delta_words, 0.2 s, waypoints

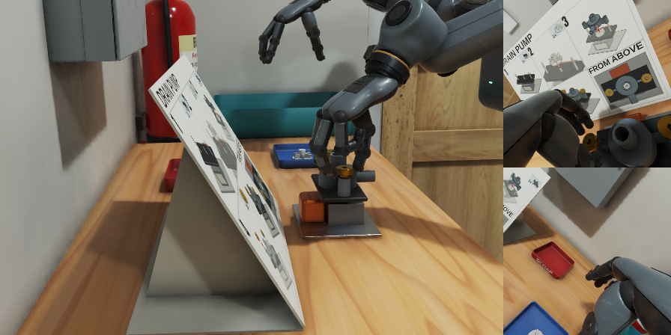R 89 108 1289, 0 100 0, -98 0 -19, 96, tips 17 -13 122, 29 106 123, 6 107 125, -18 107 121. L 132 230 845, 1 100 -1, 90 0 43, 35, tips 17 -21 123, 26 -72 124, 6 -72 125, -13 -41 66. Camera 341, 0 27 96, 100 2 0

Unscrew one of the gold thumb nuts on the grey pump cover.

R right 0 tipaway 0 L right 1 up 1 cw 24 close 1t500500500i500500500m500500500r500500500
